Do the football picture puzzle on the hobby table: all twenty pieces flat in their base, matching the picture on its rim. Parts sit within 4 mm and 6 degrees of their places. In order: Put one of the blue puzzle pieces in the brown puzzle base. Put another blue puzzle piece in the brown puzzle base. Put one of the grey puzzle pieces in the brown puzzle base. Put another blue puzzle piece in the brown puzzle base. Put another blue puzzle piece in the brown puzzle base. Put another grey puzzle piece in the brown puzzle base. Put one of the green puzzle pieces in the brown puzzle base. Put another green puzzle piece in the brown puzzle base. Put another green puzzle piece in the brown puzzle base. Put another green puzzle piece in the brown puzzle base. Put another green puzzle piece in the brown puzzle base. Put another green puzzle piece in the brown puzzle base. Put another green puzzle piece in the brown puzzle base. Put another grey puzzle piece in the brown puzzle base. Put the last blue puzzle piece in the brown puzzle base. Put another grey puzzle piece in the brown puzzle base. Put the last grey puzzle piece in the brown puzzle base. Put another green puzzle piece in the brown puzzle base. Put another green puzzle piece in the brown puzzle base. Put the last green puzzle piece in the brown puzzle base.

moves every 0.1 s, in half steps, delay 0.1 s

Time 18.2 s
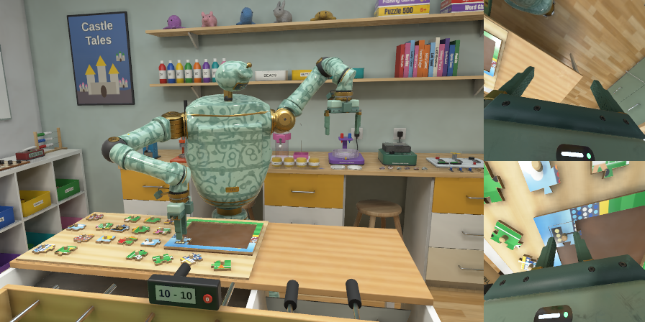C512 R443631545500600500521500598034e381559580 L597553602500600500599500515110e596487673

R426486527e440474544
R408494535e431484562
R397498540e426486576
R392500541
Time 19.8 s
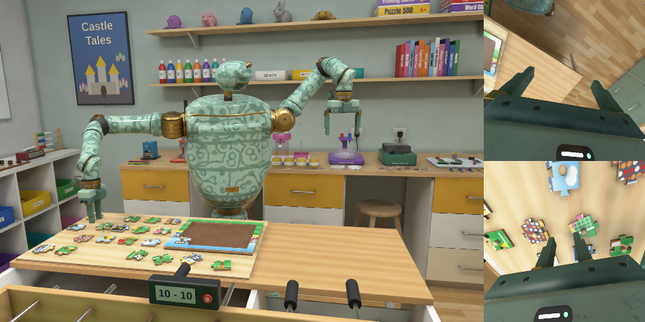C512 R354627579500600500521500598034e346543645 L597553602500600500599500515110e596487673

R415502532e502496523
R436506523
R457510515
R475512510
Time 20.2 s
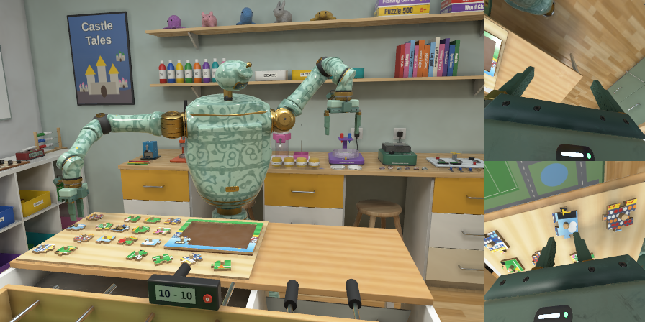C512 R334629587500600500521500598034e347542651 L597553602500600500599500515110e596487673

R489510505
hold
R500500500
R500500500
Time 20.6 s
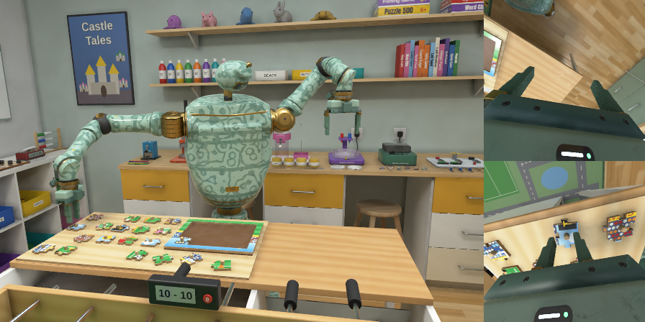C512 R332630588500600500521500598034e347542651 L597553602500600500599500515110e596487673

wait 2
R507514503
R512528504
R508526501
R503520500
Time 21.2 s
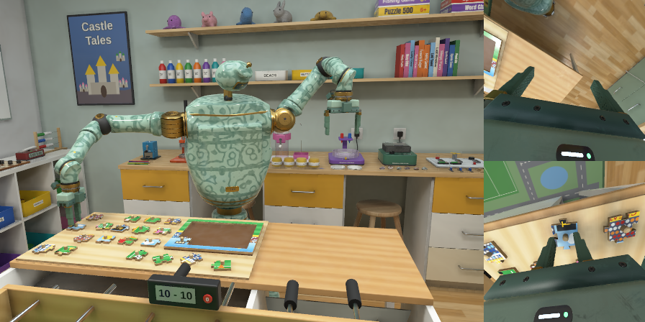C512 R333634588500600500521500598034e347543650 L597553602500600500599500515110e596487673

R498510501
hold
hold
hold
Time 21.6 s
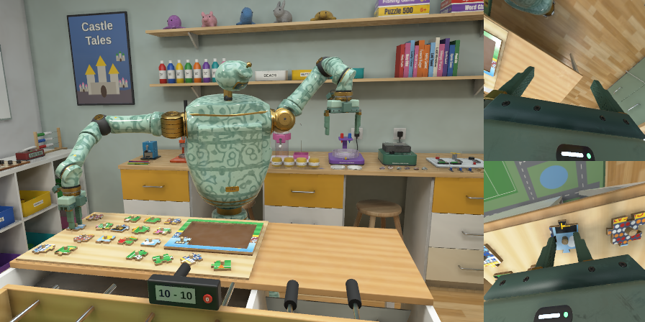C512 R333637588500600500521500598034e347543648 L597553602500600500599500515110e596487673

R501500502500500500466
hold
hold
R500498500
hold
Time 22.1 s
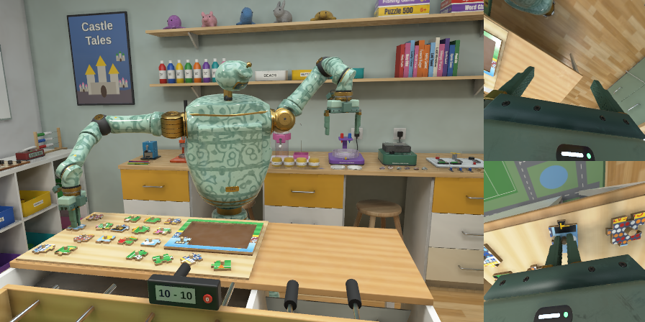C512 R333637589500600500521500598011e347543648 L597553602500600500599500515110e596487673

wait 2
R500486500
R502472499500498500500
R515460497500490500500
R532456490500478500500
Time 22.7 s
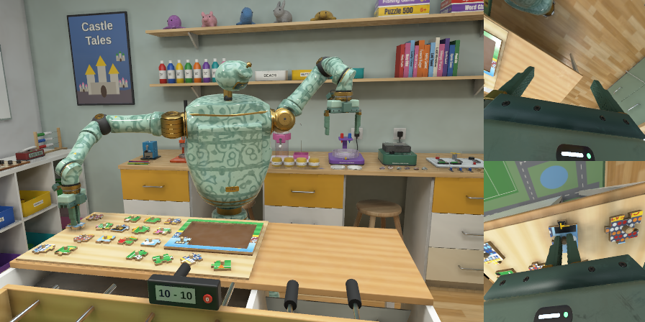C512 R333633588500600500520500598011e347543650 L597553602500600500599500515110e596487673

R551466482500462500500
R569480476500448500500e499502488
R582492470500438500500e498508477
R589498467500432500500e498508465
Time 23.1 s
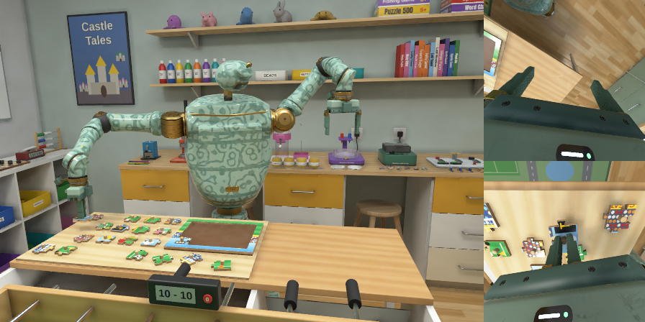C512 R344626584499600500492500600011e347541650 L597553602500600500599500515110e596487673

R592500468500430500500
R592500468500432500500
R592500468500432500500
R589498467499432498500
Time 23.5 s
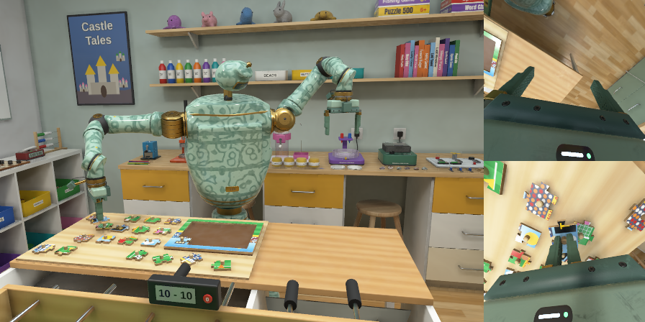C512 R364626577499600500443500582011e347543641 L597553602500600500599500515110e596487673

R589498467500432497500
R592500468500432500500
R592500468500432500500
R592500468500432500500
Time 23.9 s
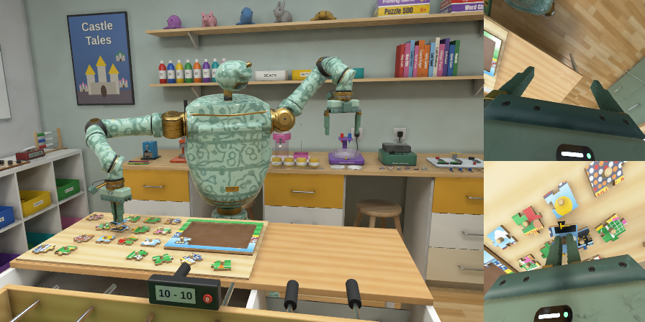C512 R384626569500600500409500542011e348547627 L597553602500600500599500515110e596487673

R589498467500432500500
R589498467500432500500
R589498467499432498500e540512421
R592498468499432498500
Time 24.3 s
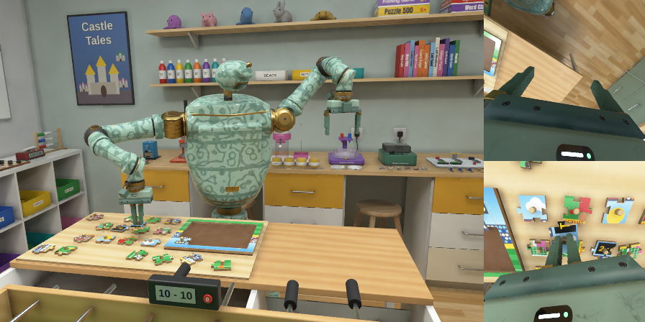C512 R404626562499600500401499489011e354552610 L597553602500600500599500515110e596487673

R592498468500432500500
R590500469500432500500
R590498469499430498500
R590498469499432498500
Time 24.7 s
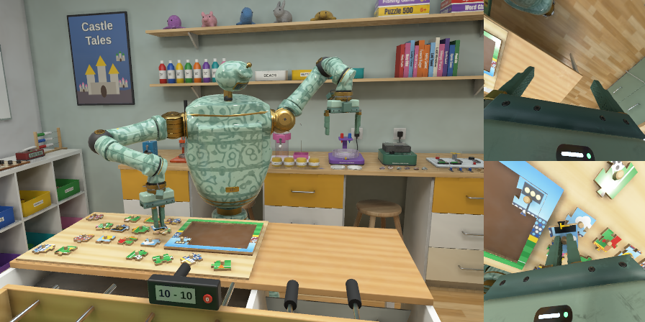C512 R425626554499600500420500440011e366554592 L597553602500600500599500515110e596487673

R591498466499432498500
R588500468499434498500
R577500473497442500500
R563502478497452500500
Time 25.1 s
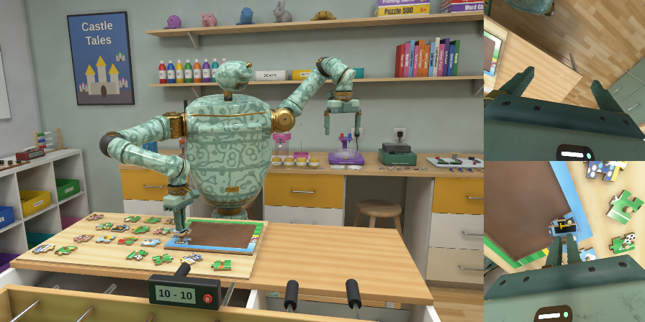C512 R445626546500600500461500408011e382554578 L597553602500600500599500515110e596487673

R545506484500466500500
R528512491500478500500
R512510496499488498500
R504506499
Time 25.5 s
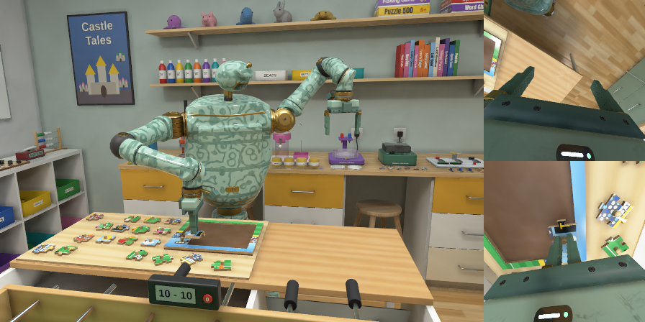C512 R455628542499600500488500401011e393555572 L597553602500600500599500515110e596487673

hold
hold
hold
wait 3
R501508502
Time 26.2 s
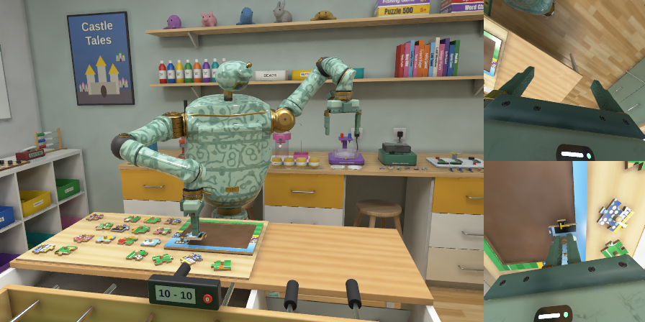C512 R456629542500600500490500401011e393555572 L597553602500600500599500515110e596487673

R501518502500498500500
R501522502
R500522503
R500520503
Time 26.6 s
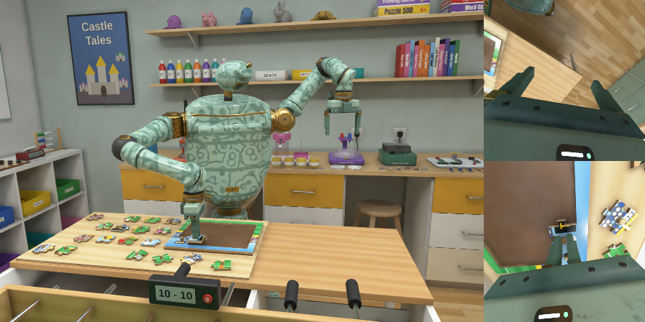C512 R456632542500600500491500400011e394557572 L597553602500600500599500515110e596487673

R500514500
R500506500
hold
hold
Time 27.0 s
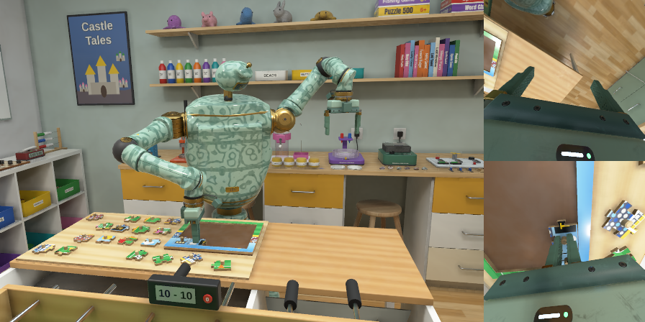C512 R456635542500600500491500400011e394559573 L597553602500600500599500515110e596487673

R498500501500500500523
hold
R500500500
hold
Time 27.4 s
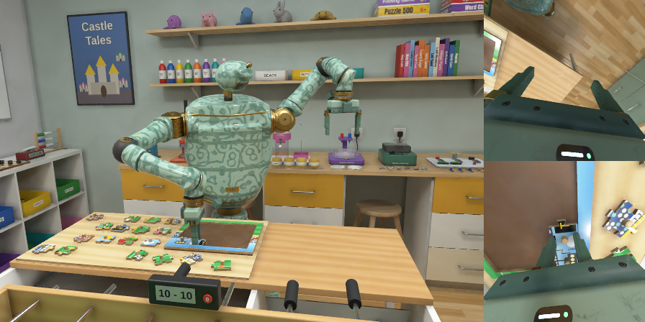C512 R456636542500600500491500400034e394559573 L597553602500600500599500515110e596487673

R501490502
R501476502
R488468501500504500500
R468468500500508500500
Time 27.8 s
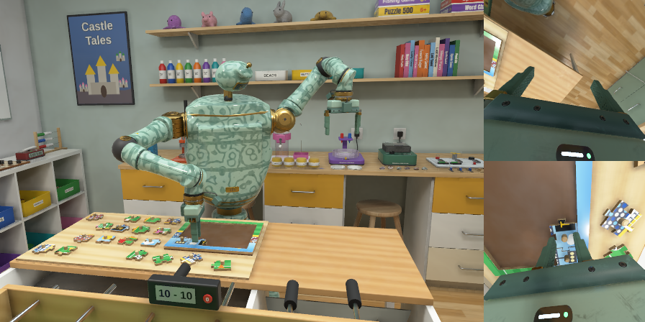C512 R456632542500600500490500400034e394558572 L597553602500600500599500515110e596487673

R441474500500512500500
R412484500500518500500
R392492499500524500500
R380496499500528500500
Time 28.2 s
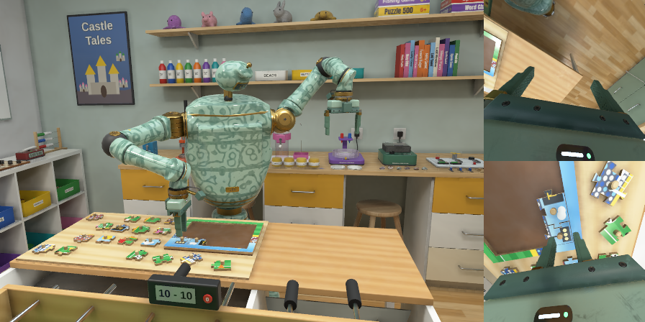C512 R441628542500600499479499402034e383554577 L597553602500600500599500515110e596487673

R372500499500530500500
R372500499501530502500
R372500499501530502500
R371500500500530500500
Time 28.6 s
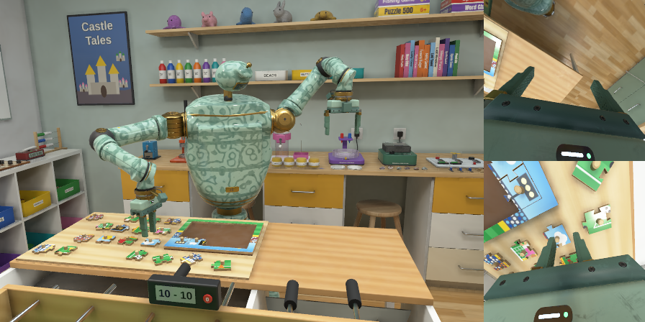C512 R413627542500600500457500410034e367552591 L597553602500600500599500515110e596487673

R371500500500528500500
R372498499500528500500
R374498498501530502500
R372500499501530502500
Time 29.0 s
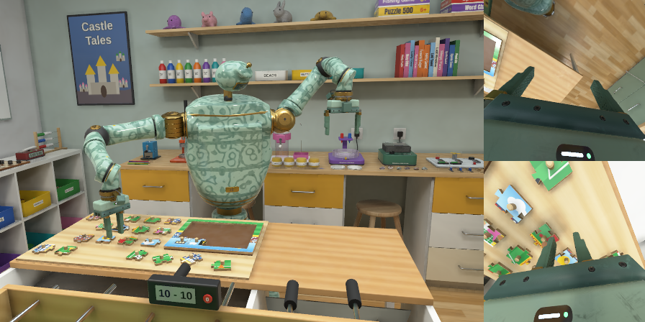C512 R384627542501600500438500422034e357551604 L597553602500600500599500515110e596487673

R372500499500528500500
R372500499498528501500
R372500499498530501500e496494505
R372500499500530500500
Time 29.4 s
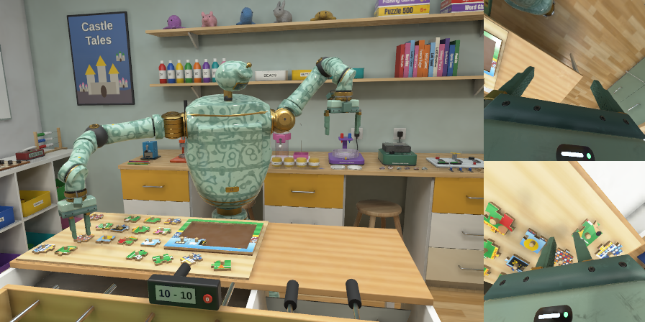C512 R355628542501600500422500438034e354550611 L597553602500600500599500515110e596487673

R381500497501528502500
R400502499500524503500
R426506498498516501500
R452512497498510501500
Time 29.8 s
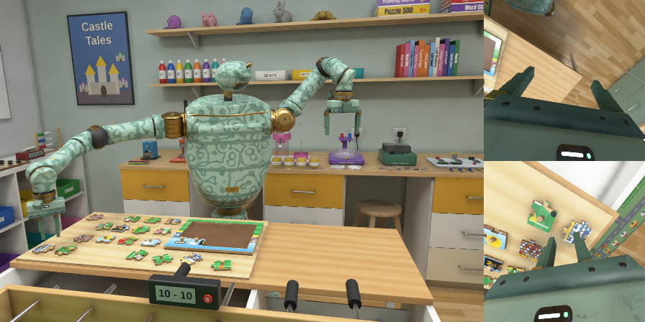C512 R330628542501600500411500455034e355551607 L597553602500600500599500515110e596487673

R473514497500506503500
R489510498501504502500
R497506500
hold
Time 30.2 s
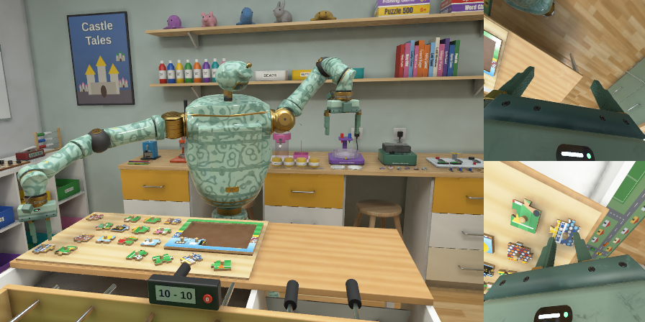C512 R325631542500600500409500459034e359554602 L597553602500600500599500515110e596487673

hold
R500498500
hold
R500506503
R499522506
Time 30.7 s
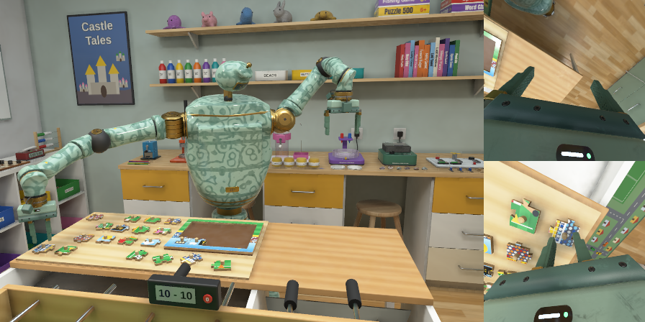C512 R325631542500600500409500459034e359554602 L597553602500600500599500515110e596487673

R498528504
R498524501
R501514502
hold
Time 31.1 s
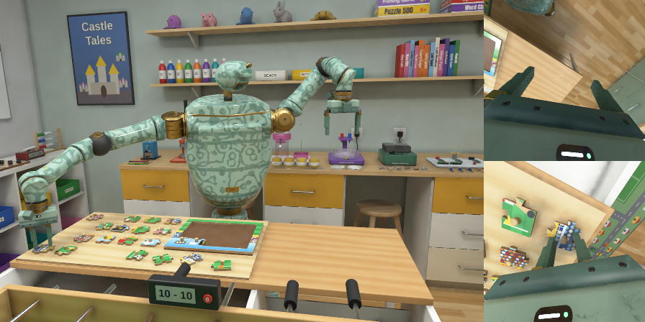C512 R325636543500600500409500459034e360557601 L597553602500600500599500515110e596487673

hold
hold
R498500501500500500466
hold
hold
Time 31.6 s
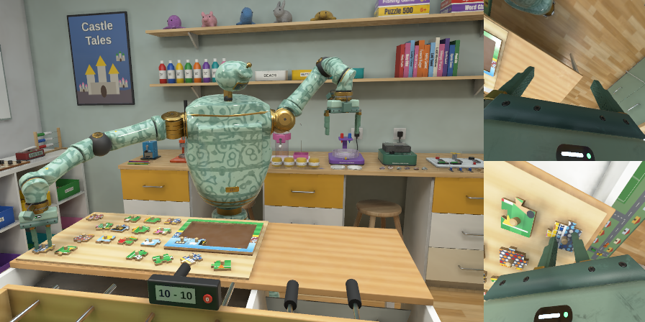C512 R325636543500600500409500459013e360557601 L597553602500600500599500515110e596487673

hold
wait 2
R500486500
R503470500500498500500
R519456503500494500500
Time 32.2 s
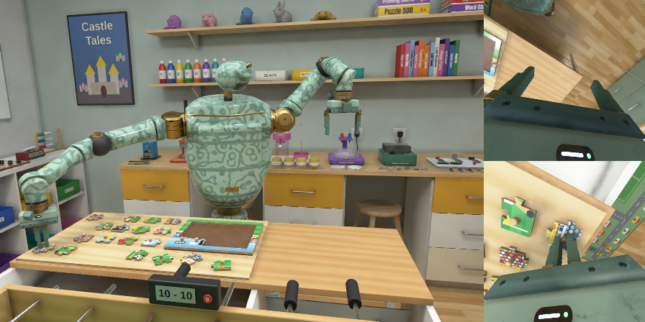C512 R325635543500600500409500458010e360557601 L597553602500600500599500515110e596487673

R541454506500486500500
R567464509500476500500
R590480513500468500500
R606492516500462500500
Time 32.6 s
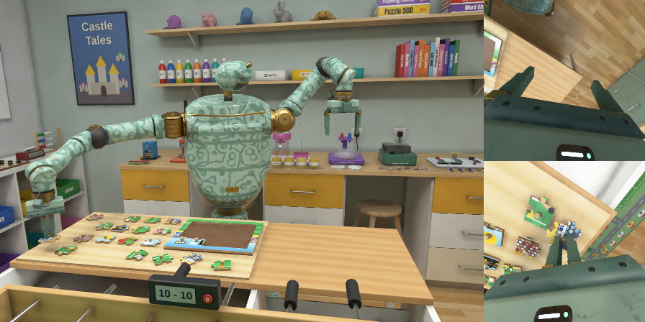C512 R333627544499600500414499449011e354550610 L597553602500600500599500515110e596487673

R616498517502458499500
R621498516500458497500
R621498516500458497500
R620500519502458499500
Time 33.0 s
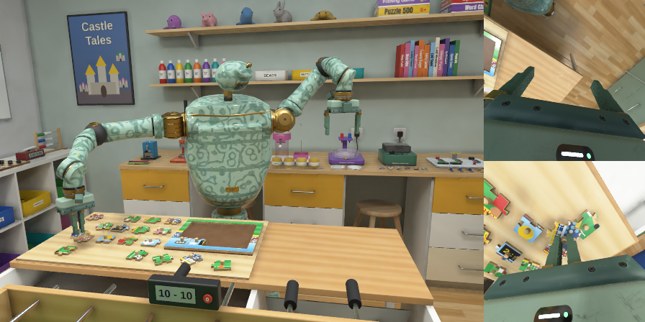C512 R358626547499600499434499425011e352549616 L597553602500600500599500515110e596487673

R620502519502458499500
R619502517502458499500e513496469
R621500516502458499500e517496461
R621498516499458498500
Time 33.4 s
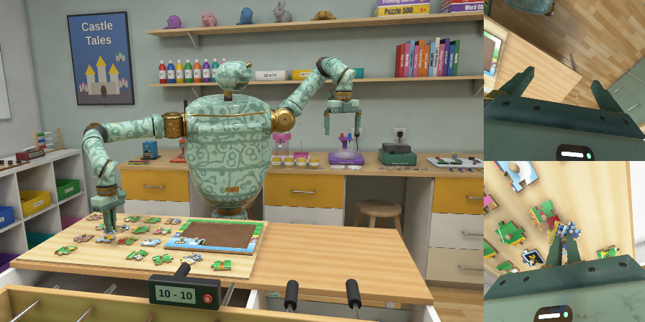C512 R388626551499600500465500406011e354549609 L597553602500600500599500515110e596487673

R621500516500458500500
R619500517500458500500
R619500517502458499500
R619500517502458499500
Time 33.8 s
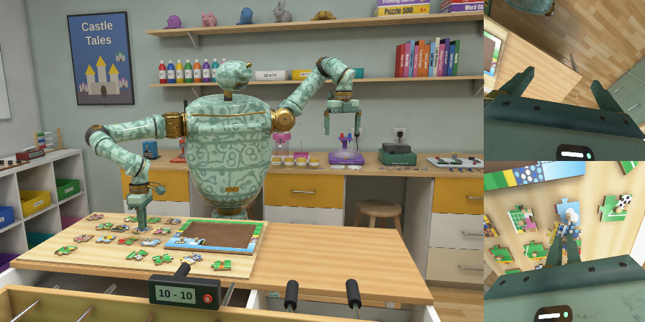C512 R411626553499600499493499400011e360550600 L597553602500600500599500515110e596487673

R616500517499458498500
R601500515499464498500
R584502512502470499500
R557508509502480499500
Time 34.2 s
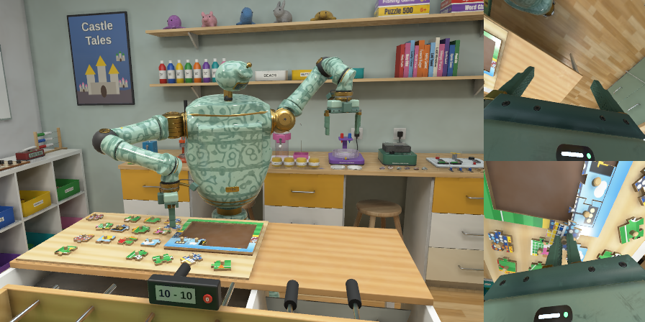C512 R436626557499600499523500403011e373552585 L597553602500600500599500515110e596487673

R535514505499488498500
R518512502499494498500
R506506501
R501502502
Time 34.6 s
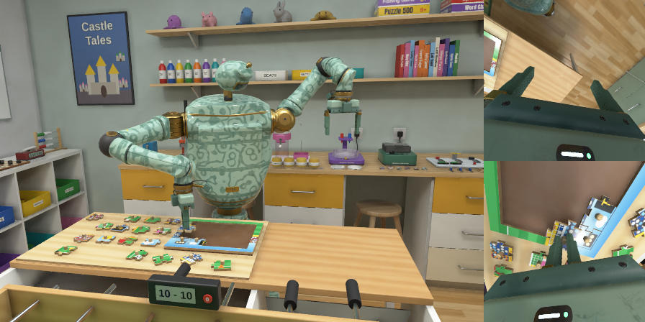C512 R446629558500600500534500406011e380554580 L597553602500600500599500515110e596487673

hold
hold
R500500500
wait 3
R500508503500498500500
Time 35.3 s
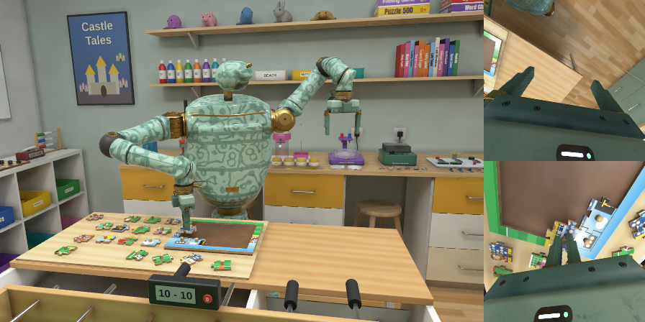C512 R446629558500600500534500406011e380555580 L597553602500600500599500515110e596487673

R500518503
R500522500
R500522500
R500520500
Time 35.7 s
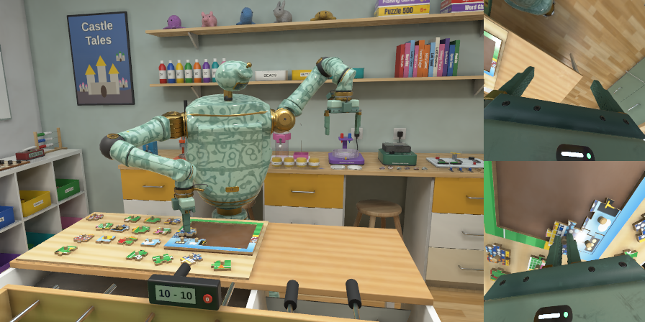C512 R446633558500600500535500406011e380556580 L597553602500600500599500515110e596487673

R500514500
R500506500
hold
hold
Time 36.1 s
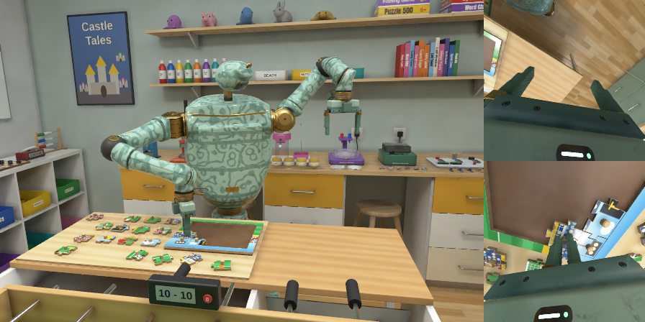C512 R446636558500600500535500406011e381558580 L597553602500600500599500515110e596487673

R500502503500500500523
hold
hold
hold
R498492501
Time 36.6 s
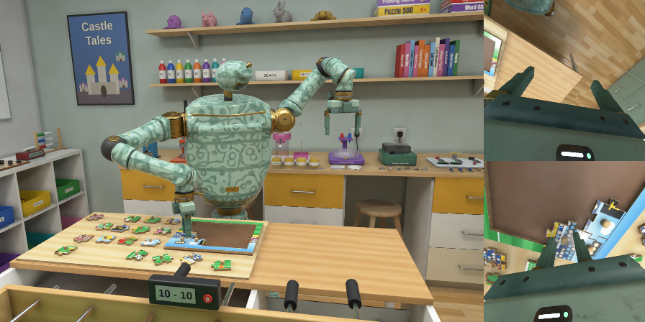C512 R446636558500600500535500406033e381558580 L597553602500600500599500515110e596487673

R498478501
R491466504
R471464511500502500500
R445472519500504500500
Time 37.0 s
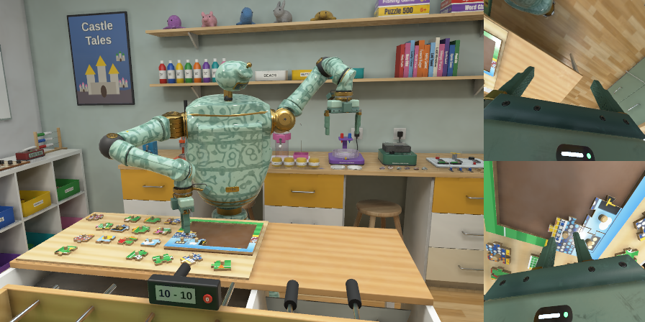C512 R444631559500600500535500406034e379556580 L597553602500600500599500515110e596487673

R420482529500506500500
R400492535500508500500
R387498540500508500500
R380500542501508502500
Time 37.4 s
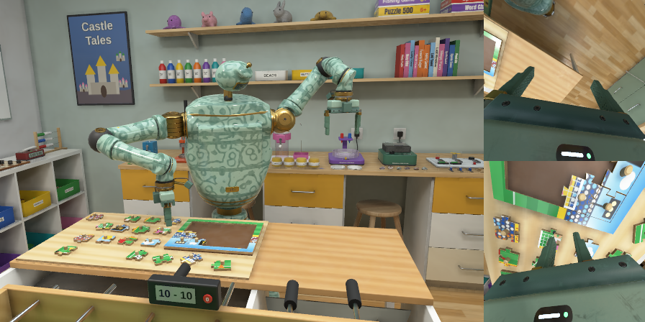C512 R425627565501600500530500405034e365552593 L597553602500600500599500515110e596487673

R380500542500508503500
R382500543500508503500
R382500543501510502500
R389500541500510500500
